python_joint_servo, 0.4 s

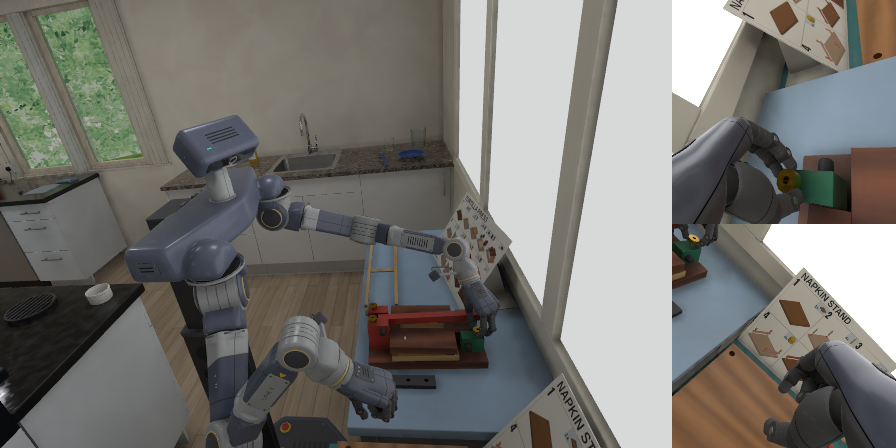R joints 73 45 -41 115 55 -105 -6, 414 -359 242, 0 0 -100, 99 17 0, 18, tips 15 24 125, 16 69 125, 7 44 74, -10 40 66, -22 39 59. L joints 5 71 -64 30 84 -58 -44, 678 21 101, -2 -1 -100, -53 85 0, 18, tips 16 -29 124, 24 -62 126, 6 -62 125, -10 -43 56, -22 -42 51. Torso joints 658. Base. Camera 487 -847 887, -18 88 -43, 98 13 -13
right.servo_j([1.276, 0.789, -0.715, 2.012, 0.953, -1.832, -0.111])
right.gripper.move(0.018)
right.move_thumb(0.015, 0.024, 0.125)
right.move_index(0.016, 0.069, 0.125)
right.move_middle(0.007, 0.044, 0.074)
right.move_ring(-0.010, 0.040, 0.066)
right.move_little(-0.022, 0.039, 0.059)
left.servo_j([0.093, 1.234, -1.112, 0.529, 1.460, -1.004, -0.772])
left.gripper.move(0.018)
left.move_thumb(0.016, -0.029, 0.124)
left.move_index(0.024, -0.062, 0.126)
left.move_middle(0.006, -0.062, 0.125)
left.move_ring(-0.010, -0.043, 0.056)
left.move_little(-0.022, -0.042, 0.051)
torso.move(0.658)
base.move(0.000, 0.000, 0.000)

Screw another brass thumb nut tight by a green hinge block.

right.servo_j([1.277, 0.788, -0.715, 2.012, 0.953, -1.832, -0.112])
right.move_thumb(0.015, 0.023, 0.125)
right.move_little(-0.021, 0.039, 0.059)
left.servo_j([0.174, 1.146, -1.177, 0.877, 0.895, -0.932, 0.180])
left.gripper.move(0.025)
left.move_thumb(0.017, -0.026, 0.124)
left.move_index(0.023, -0.066, 0.126)
left.move_middle(0.006, -0.065, 0.125)
left.move_ring(-0.010, -0.044, 0.055)
left.move_little(-0.021, -0.042, 0.051)
